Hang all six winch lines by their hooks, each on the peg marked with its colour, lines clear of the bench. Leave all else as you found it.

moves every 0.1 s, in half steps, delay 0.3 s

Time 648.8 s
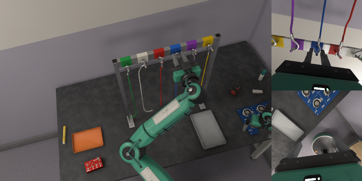C556 R624786370500600499593500464110e693742309 L526692428475501597403500475028e472744337

L500498497
hold
hold
hold
L504496485
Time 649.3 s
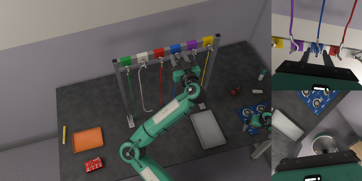C556 R624786370500600499593500464110e693742309 L526693428475501597403500475044e472745337

L509496471
L513496449e491498491
L519498430e489496488
L521498416e491492487
L525496411e496490491
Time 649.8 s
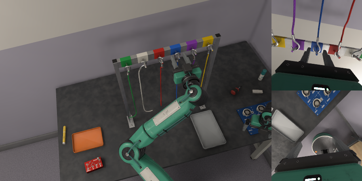C556 R624786370500600499593500464110e693742309 L527693424475501597403500475044e471745337

L523496415e497490492
L522498423e498490494
L516498442
L511498463
L506498481
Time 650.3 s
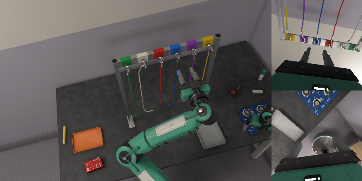C556 R624786370500600499593500464110e693742309 L532693403476501597403500476044e469743333

hold
hold
hold
hold
hold
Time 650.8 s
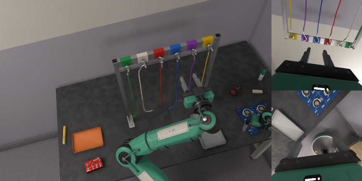C556 R624786370500600499593500464110e693742309 L534693396475501597403499475044e469742332

hold
hold
hold
hold
hold
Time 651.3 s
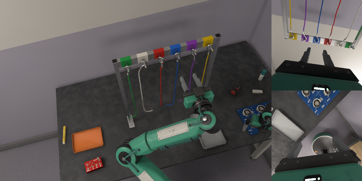C556 R624786370500600499593500464110e693742309 L534693396475501597403500475044e469741332

hold
hold
hold
hold
hold
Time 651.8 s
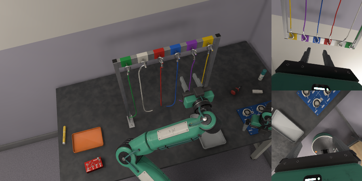C556 R624786370500600499593500464110e693742309 L534693396475501597403500475044e469741332

hold
hold
hold
hold
hold
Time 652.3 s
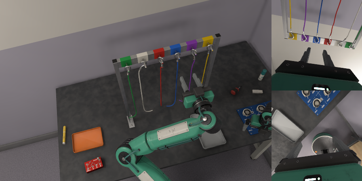C556 R624786370500600499593500464110e693742309 L534693396475501597403500475044e469741332

hold
hold
hold
hold
hold
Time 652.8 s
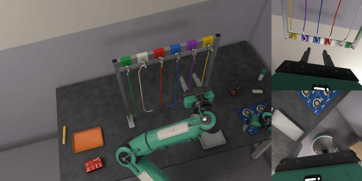C556 R624786370500600499593500464110e693742309 L534693396475501597403500475044e469741332

hold
hold
hold
hold
hold
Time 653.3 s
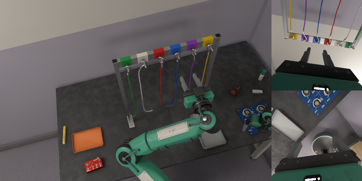C556 R624786370500600499593500464110e693742309 L534693396475501597403500475044e469741332

done
